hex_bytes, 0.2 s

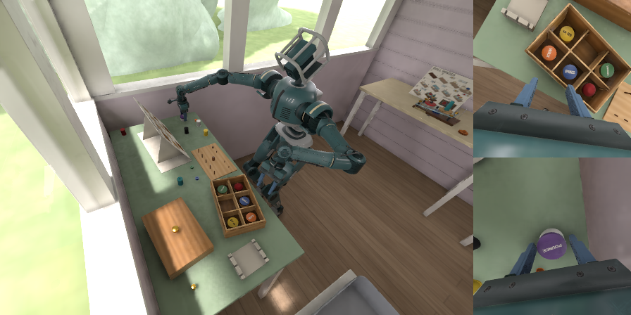R -324 925 1342, 0 100 0, -46 0 89, 65. L 193 790 612, -27 92 -28, -74 -1 67, 56. Base. Camera 949, 5 70 71, 100 -8 0

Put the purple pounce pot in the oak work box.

800800800800800800C4F8008008008008008007E0800800800
